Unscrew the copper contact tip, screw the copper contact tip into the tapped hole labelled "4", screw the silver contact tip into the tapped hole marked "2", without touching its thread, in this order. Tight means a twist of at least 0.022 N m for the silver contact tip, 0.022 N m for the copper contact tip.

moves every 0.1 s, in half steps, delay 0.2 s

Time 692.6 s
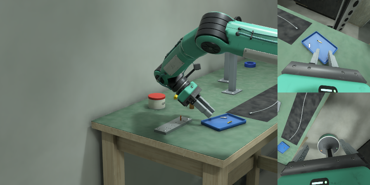C517 R688578677500600500599500511110e776538648 L560643635572564472464500407030e551560575

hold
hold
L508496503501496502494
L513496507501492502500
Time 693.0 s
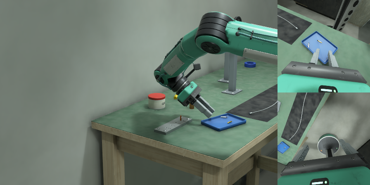C517 R688578677500600500599500511110e776538648 L560643635571564472464500407030e551560575

L521496514499488503494
L528496519499484503500
L532496524502484504494
L533496526502484504500e496508493
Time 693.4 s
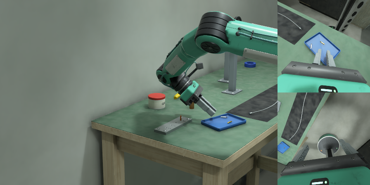C517 R688578677500600500599500511110e776538648 L563643637572565477471500404018e551560574

L534496528501484502496e496512497
L533500526501486502500
L530508519501492502497
L522514509
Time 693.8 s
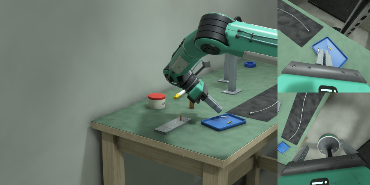C517 R688578677500600500599500511110e776538648 L570643643573567486482500402006e550560572

L514516502
L508512498
L504504495
hold
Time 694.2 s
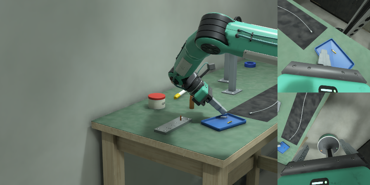C517 R688578677500600500599500511110e776538648 L574646646573567488484500401000e551561574

hold
hold
L502498499
L504502498
L506504499502500499500
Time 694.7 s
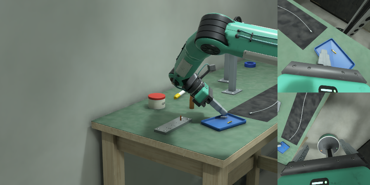C517 R688578677500600500599500511110e776538648 L574647645573567488484500401000e551561574

hold
L504502498
L503502496
L503502496
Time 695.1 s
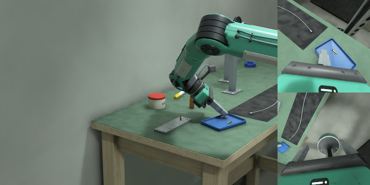C517 R688578677500600500599500511110e776538648 L575648646573567489484501401000e551561574

L503502496
L502498499
hold
hold
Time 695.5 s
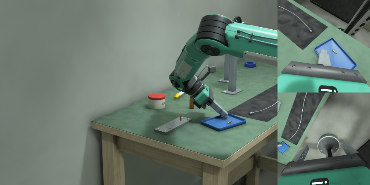C517 R688578677500600500599500511110e776538648 L575648645574567489484501401000e551562574

L503498496
hold
hold
hold
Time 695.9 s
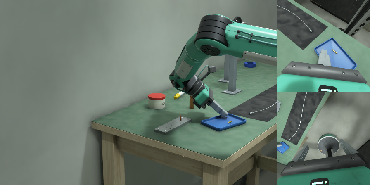C517 R688578677500600500599500511110e776538648 L575648646574567489484501401000e551562574

hold
L505498497
L507498496
L507498496
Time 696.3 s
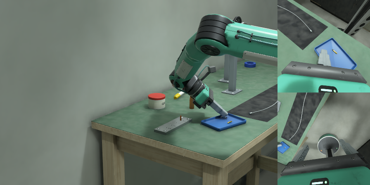C517 R688578677500600500599500511110e776538648 L575648646573567489484501401000e551562574

L509498495
L509498495
L509498495
L509498495
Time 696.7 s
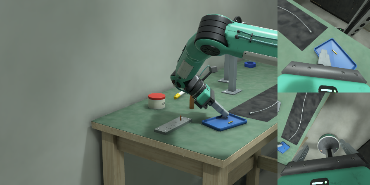C517 R688578677500600500599500511110e776538648 L576648645573567489484501401000e551561574

L509498495
L507496496
L507496496
L507498496
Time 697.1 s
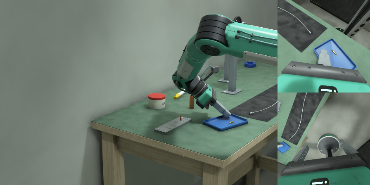C517 R688578677500600500599500511110e776538648 L578648645573567489484501401000e551561573

L509498495
L509496495
L507498496
L507498496
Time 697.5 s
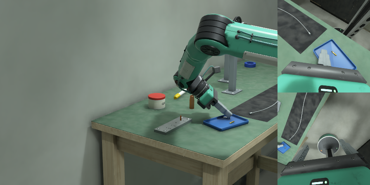C517 R688578677500600500599500511110e776538648 L579648644573567489484501401000e550561572

L507496496
L505496497
hold
hold
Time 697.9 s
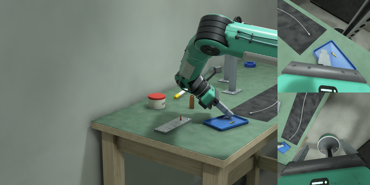C517 R688578677500600500599500511110e776538648 L580648644573567489484501401000e550561572

L504492498
L504486498
L500484500
L497484504498500501522
L495488507
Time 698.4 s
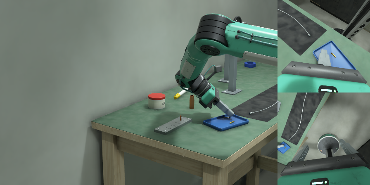C517 R688578677500600500599500511110e776538648 L580647644573567489484501401000e550561571

L495494507
L497498504
hold
hold
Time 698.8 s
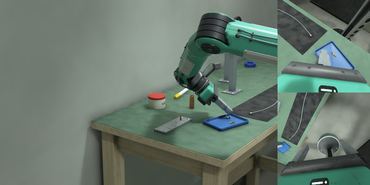C517 R688578677500600500599500511110e776538648 L579645646573567488484500401000e551560573

hold
hold
hold
L503498496502502508496
L504498498504502516500
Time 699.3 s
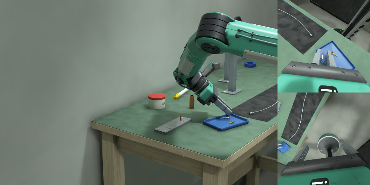C517 R688578677500600500599500511110e776538648 L579645646573567488484500401022e551560573

L504498498506500524500
L504500498506500530500
L502500499506500533500
L502502499505500531500
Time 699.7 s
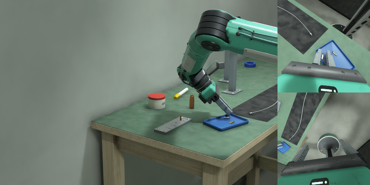C517 R688578677500600500599500511110e776538648 L579646646565575489484500401018e551557571

L504502498505500527500
L503500496504500521500
L501498497502500513500
hold
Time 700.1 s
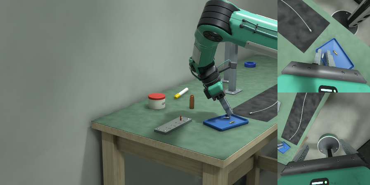C517 R688578677500600500599500511110e776538648 L579647646547588493484500401018e553550570

hold
hold
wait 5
L502498495
L503500492
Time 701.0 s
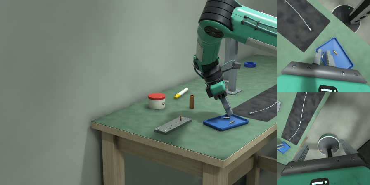C517 R688578677500600500599500511110e776538648 L579647646542591493484500401018e553548570

L503502492
L502504495
L501506497
L501506497
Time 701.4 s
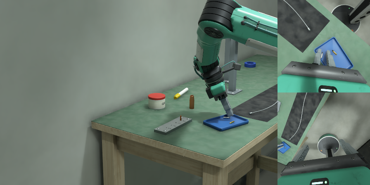C517 R688578677500600500599500511110e776538648 L579647645542591493484500401018e553548569

L501504497
L502504499
L502502499
L504500498
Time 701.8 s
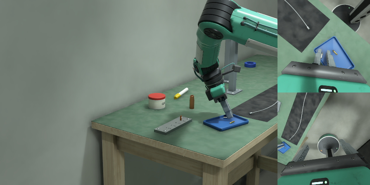C517 R688578677500600500599500511110e776538648 L579649645542591493484500401018e553549569

L503500496
L503502496
hold
L502500499
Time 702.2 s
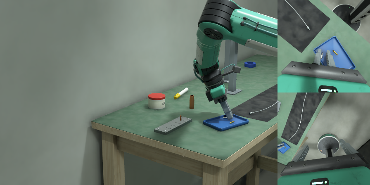C517 R688578677500600500599500511110e776538648 L579650645542591493484500401018e553549570

L502498499
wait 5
L501496497
L501494497
L501496497
L498496496
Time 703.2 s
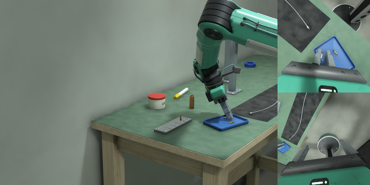C517 R688578677500600500599500511110e776538648 L579650645542591493484500401018e553549570

hold
L499496494
L500498491
L501498493
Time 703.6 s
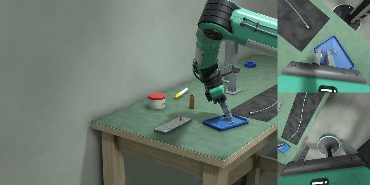C517 R688578677500600500599500511110e776538648 L578650644542591493484500401018e553549569

hold
L501496497
hold
hold
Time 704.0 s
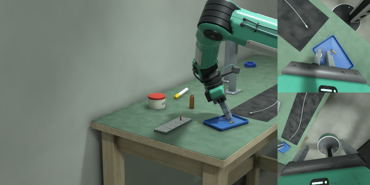C517 R688578677500600500599500511110e776538648 L578650644542591493484500401018e552550568

hold
hold
hold
L502498499
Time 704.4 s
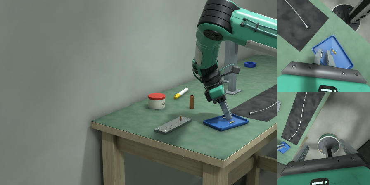C517 R688578677500600500599500511110e776538648 L578650643542591493484500401018e552550568

hold
L499498498
hold
L498498496
L499498494
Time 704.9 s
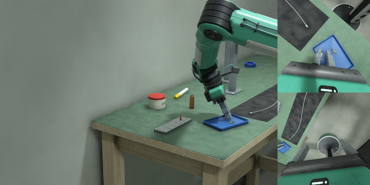C517 R688578677500600500599500511110e776538648 L577650644542591493484500401018e552550568

L501496493
L502496490
L502498490
L502498490
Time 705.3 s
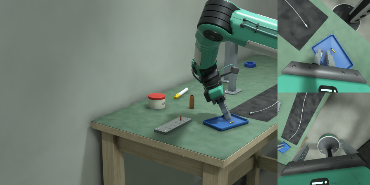C517 R688578677500600500599500511110e776538648 L577650643542591493484500401018e552550568

L500498491
L500496491
L500496491
L502498490
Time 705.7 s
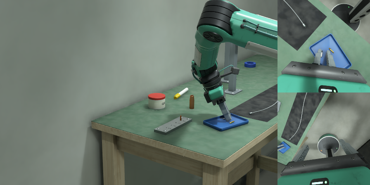C517 R688578677500600500599500511110e776538648 L577650641542591493484500401018e552550566

L502498490
L501496493
L501496493
hold
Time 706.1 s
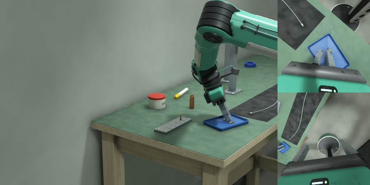C517 R688578677500600500599500511110e776538648 L577650640542591493484500401018e551551564

L502498495
hold
hold
hold
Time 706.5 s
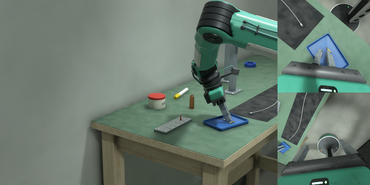C517 R688578677500600500599500511110e776538648 L576650639542591493484500401018e551551563

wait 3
L502496499499500498500
L502496499498500496500
L501494502498500487500
L502490504497500477500
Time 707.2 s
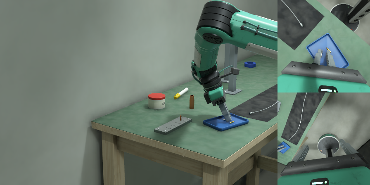C517 R688578677500600500599500511110e776538648 L576650639542590493484500401018e551551563

L498492501495500473500
L496494502494500471500
L496494502494500471500
L496494502495500473500
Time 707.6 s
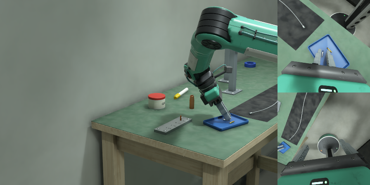C517 R688578677500600500599500511110e776538648 L576649640555583491484500401018e550556564

L498496501497500477500
L500498500498500483500
L501498497500500491500
hold
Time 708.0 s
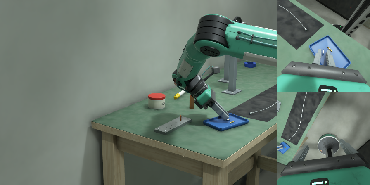C517 R688578677500600500599500511110e776538648 L575648641571570488483499401018e549561568

hold
hold
hold
L504498498
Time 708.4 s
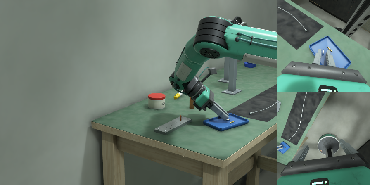C517 R688578677500600500599500511110e776538648 L575649640573567487483500401018e549562569

L504500498
L503502496
hold
L503500496
L504502498
L505502497
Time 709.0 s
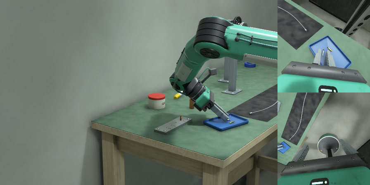C517 R688578677500600500599500511110e776538648 L575649640573567487483500401018e549562569

L501498497
hold
hold
L504498498
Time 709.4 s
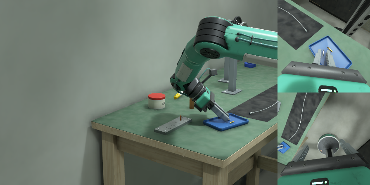C517 R688578677500600500599500511110e776538648 L575650640573567488483500401018e549563569

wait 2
L503498496500500500494
hold
L501498497498500501496
hold
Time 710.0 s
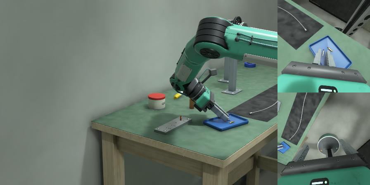C517 R688578677500600500599500511110e776538648 L575650640574567488483500401012e549563569

L504498498500500500497
hold
hold
hold
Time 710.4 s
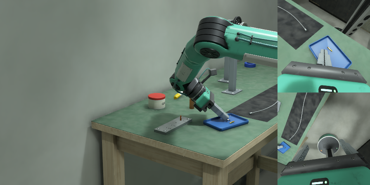C517 R688578677500600500599500511110e776538648 L575650640574567487483499401000e550563570

hold
hold
L502490499
L502480499499498503500
L501466497499498512500
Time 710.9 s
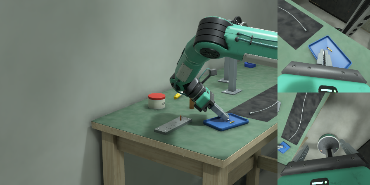C517 R688578677500600500599500511110e776538648 L575650640574566487483499401004e550563570

L498452496497498521500
L486442494496498536500
L470442490491496549500
L453454486491492556500
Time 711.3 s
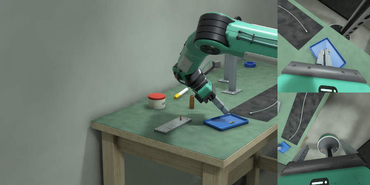C517 R688578677500600500599500511110e776538648 L574642640565575487485496401004e549559565

L437466483492492560500e527422495
L429478480493492562500
L427484479496490563500
L427488479496490563500
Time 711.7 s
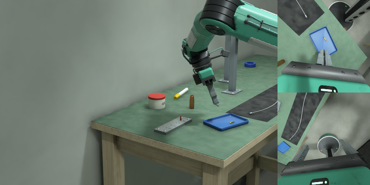C517 R688578677500600500599500511110e776538648 L562633637530594486495486401004e553545560

L427492479498492562500
L427496479500492563500
L428498478502490562500
L431502479502492562500e533472548
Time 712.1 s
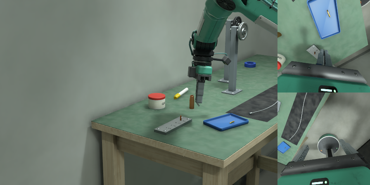C517 R688578677500600500599500511110e776538648 L546632633485598484510486401004e561529563

L434508480503492559500e506506535
L440522483505494549500e497522538
L450536485505496536500
L470542490502498521500
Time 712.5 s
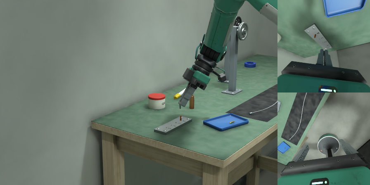C517 R688578677500600500599500511110e776538648 L530633629446582484521495402004e568522570

L490542494500500509500
L498532496
L501518497
L503508496
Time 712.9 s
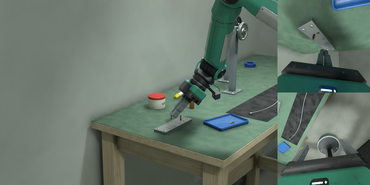C517 R688578677500600500599500511110e776538648 L524642628435575484522499403004e567527578

hold
hold
hold
hold
hold
